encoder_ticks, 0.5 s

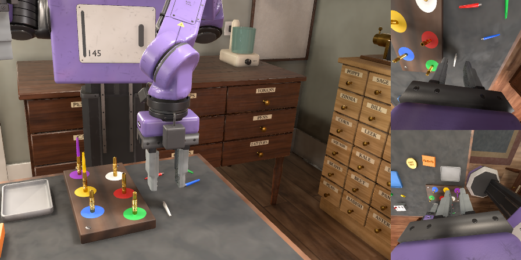R joints 121 44 81 92 -22 -127 -21, 504 -197 1066, 0 0 -100, -91 -42 0, 21. L joints 127 -12 17 71 11 -65 48, 581 63 856, 0 0 -100, -11 99 0, 39. Torso joints 664. Camera 1166 -35 1179, -91 23 -36, 22 97 5
3423,2545,2973,3094,1799,599,1811,21,3498,1912,2236,2857,2170,1305,2591,39,664

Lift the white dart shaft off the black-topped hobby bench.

3423,2544,2972,3093,1799,600,1813,21,3472,1905,2228,2848,2164,1326,2590,20,664
